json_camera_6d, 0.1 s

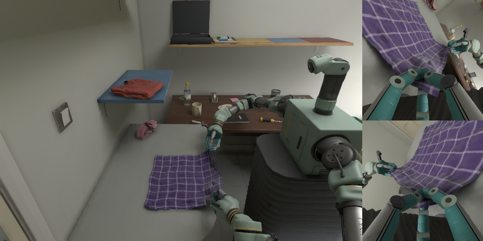R 159 150 1148, -36 73 -58, 6 64 77, 0, tips 0 -3 147, 7 4 149, -9 7 148. L 143 310 857, -25 -11 96, -1 -99 -11, 0, tips 0 5 149, 3 -5 148, -10 -6 148. Base. Camera 1543, -2 -88 -48
{"right": {"position": [0.159, 0.150, 1.148], "rotation": [-0.933, -0.240, 0.269, 0.059, 0.635, 0.770], "gripper": 0.000, "thumb": [0.000, -0.003, 0.147], "index": [0.007, 0.004, 0.149], "middle": [-0.009, 0.007, 0.148]}, "left": {"position": [0.143, 0.310, 0.857], "rotation": [-0.969, 0.037, -0.245, -0.009, -0.993, -0.115], "gripper": 0.000, "thumb": [0.000, 0.005, 0.149], "index": [0.003, -0.005, 0.148], "middle": [-0.010, -0.006, 0.148]}, "base": [0.000, 0.000, 0.000]}

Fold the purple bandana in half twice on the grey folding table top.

{"right": {"position": [0.141, 0.139, 1.142], "rotation": [-0.913, -0.120, 0.391, 0.231, 0.638, 0.735], "gripper": 0.038, "thumb": [0.000, 0.023, 0.129], "index": [-0.026, -0.016, 0.119], "middle": [0.023, -0.013, 0.120]}, "left": {"position": [0.129, 0.298, 0.851], "rotation": [-0.955, 0.210, -0.208, -0.187, -0.974, -0.126], "gripper": 0.039, "thumb": [0.000, -0.024, 0.128], "index": [-0.028, 0.016, 0.118], "middle": [0.022, 0.013, 0.120]}, "base": [0.000, 0.000, 0.000]}
